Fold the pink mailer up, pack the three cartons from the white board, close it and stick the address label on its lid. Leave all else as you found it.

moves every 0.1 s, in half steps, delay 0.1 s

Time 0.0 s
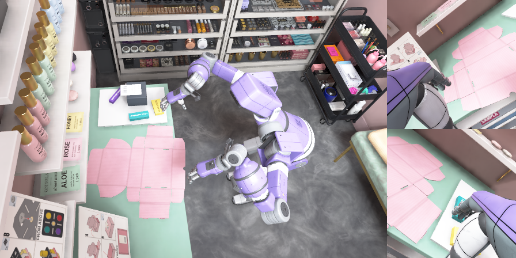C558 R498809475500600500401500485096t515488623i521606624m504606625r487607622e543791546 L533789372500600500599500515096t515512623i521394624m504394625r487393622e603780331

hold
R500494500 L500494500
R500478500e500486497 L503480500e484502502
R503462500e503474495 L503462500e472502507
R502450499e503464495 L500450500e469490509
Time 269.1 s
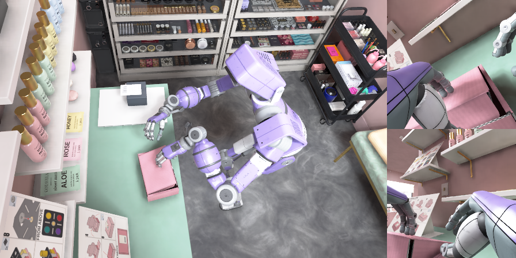C558 R476810430497552414428439466024t515528624i521566625m504566625r487567622e554811520 L491815402480598491589522540066t514494624i521412625m504412625r488412622e561799356

R479470509519498444500 L509524495497510505500
R478468507519498441500 L509526498
R482472509519496447500 L507526499
R499478524517490476500 L504522499
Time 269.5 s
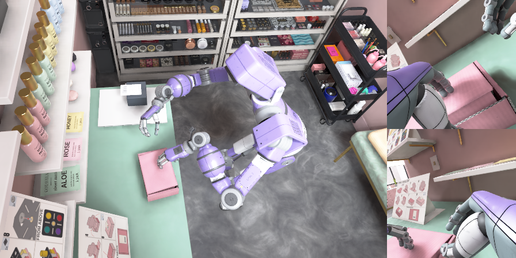C558 R472803432523559423411480458024t515528624i521566625m504566625r487567622e539796525 L493819402475596491591526533066t514494624i521412625m504412625r488412622e567800352

R520488538513484507500e498474530 L502516499m499503500
R532492546512480521500
R535494547513478526500 L501500502
R533496545511478527500 L500476500
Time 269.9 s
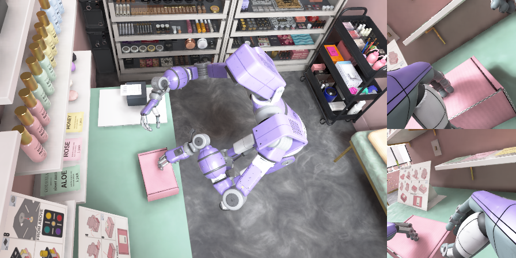C558 R475800440532567433416488448024t515528624i521566625m504566625r487567622e537790530 L494823401475596491591526533066t514494624i521412625m504413625r488412622e568801352

R533496545510478525500 L499450498500502500500
R535494547511478527500 L495436494500508500500m501499500e480472485
R535496547513478526500 L492438486500520500500e489462467
R535496547512478524500 L485456471500538500500
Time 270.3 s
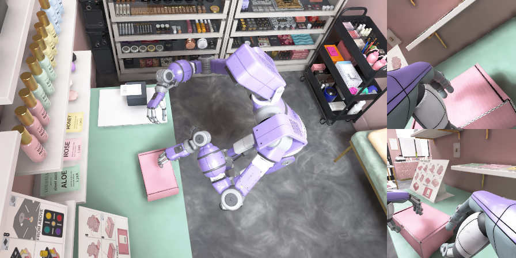C558 R483799451527579444429477433024t515528624i521566625m504566625r487567622e542787539 L493814401475597492592526531065t514494624i521413625m504414625r488412622e565798351

R533496545512478524500 L478474459500554500500m500499500
R535494547513476526500 L475480453502560499500
R536496545513476526500 L477482452502562499500
R536498548511478527500 L474482452500564500500
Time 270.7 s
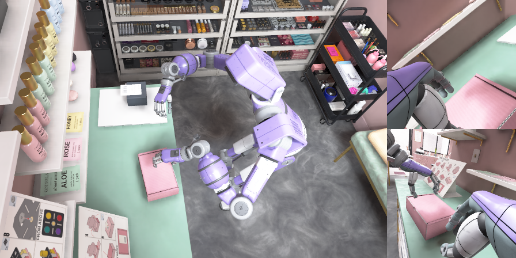C558 R490799461519588456446472420024t515528624i521566625m504566625r487567622e548784547 L489807394475597500597525496066t514494624i521413625m504413625r488412622e572787337

R536496548510478525500 L474482452501562502500
R535496547512478524500 L473480450503560500500
R536498545512478524500 L471482451501560502500
R535498547512478524500 L471482454501560502500
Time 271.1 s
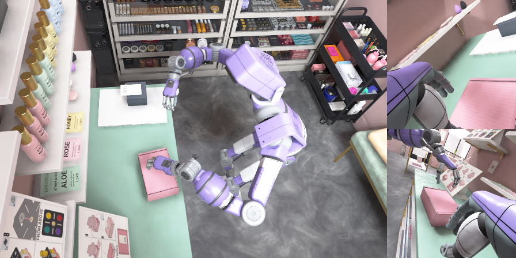C558 R498798472507594467467471410024t515528624i521566625m504566625r487567622e556778555 L484803384479597512585525453066t514494624i521413625m504413625r488412622e577775328

R532496543512480524500 L475482459500558500500
R521498527507488515500 L486488476501538502500
R506500508502496503500 L495496494
hold
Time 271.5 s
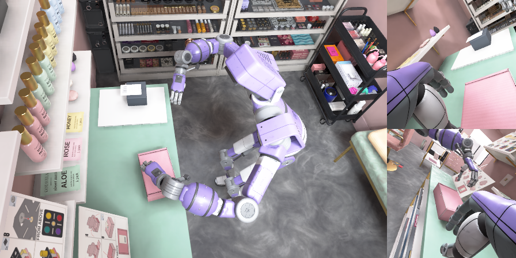C558 R504798481495597474484474405024t515528624i521566625m504566625r487567622e564770562 L479799376484597520560526424066t514494624i521413625m504413625r488412622e569773331

hold
hold
hold
L503500500
